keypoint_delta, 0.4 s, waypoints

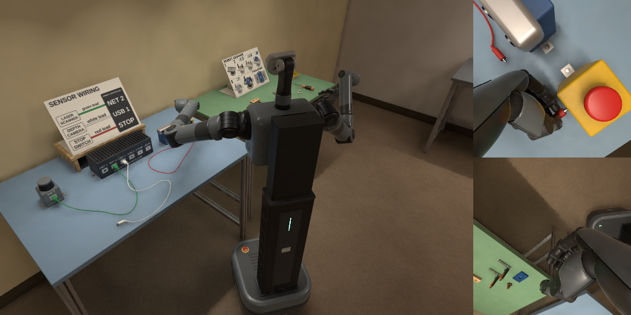R 516 871 1778, -83 27 50, 17 96 -24, 26, tips 17 25 124, 25 68 125, 6 68 125, -13 41 66. L -278 1040 1690, 48 65 60, 48 -76 43, 6, tips 17 -34 123, 24 -57 125, 6 -56 124, -14 -43 56. Base. Camera 1091, 0 60 80, 100 0 0

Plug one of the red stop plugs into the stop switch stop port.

R500500500501504499499496501t500500501i500500500m500500500r500500500 L496500505496504497502495502t502483494i499509496m500509495r500500500
